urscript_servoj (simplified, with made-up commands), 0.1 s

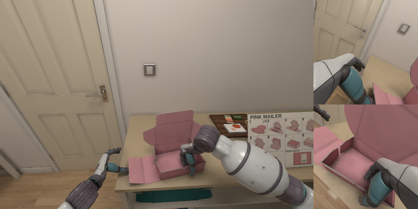R joints 49 49 -36 121 44 -89 41, 575 -226 835, -31 -2 -95, 95 11 -31, 55, tips 21 20 153, 29 95 156, 5 96 155. L joints 28 40 -32 117 -2 -35 105, 667 117 829, 44 -72 -54, -88 -46 -10, 119, tips 21 14 152, 30 -130 153, 6 -130 154. Torso joints 472. Base. Camera 206 -11 1456, 85 -11 -52, -13 -99 0
right: servoj([0.8516, 0.8574, -0.6332, 2.1131, 0.7675, -1.5618, 0.7108])
right: rq_move(137)
right: set_thumb([0.021, 0.020, 0.153])
right: set_index([0.029, 0.095, 0.156])
right: set_middle([0.005, 0.096, 0.155])
left: servoj([0.4834, 0.7037, -0.5507, 2.0504, -0.0355, -0.6132, 1.8373])
left: rq_move(0)
left: set_thumb([0.021, 0.014, 0.152])
left: set_index([0.030, -0.130, 0.153])
left: set_middle([0.006, -0.130, 0.154])
set_torso([0.472])
set_base([0.000, 0.000, 0.0000])

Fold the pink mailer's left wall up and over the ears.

right: servoj([0.8577, 0.8466, -0.6491, 2.0905, 0.7707, -1.5791, 0.7034])
right: rq_move(117)
right: set_index([0.030, 0.114, 0.155])
left: servoj([0.5221, 0.6395, -0.5935, 2.0413, -0.0717, -0.6615, 1.8278])
left: set_index([0.029, -0.129, 0.154])
set_torso([0.470])
set_base([0.000, 0.000, 0.0001])
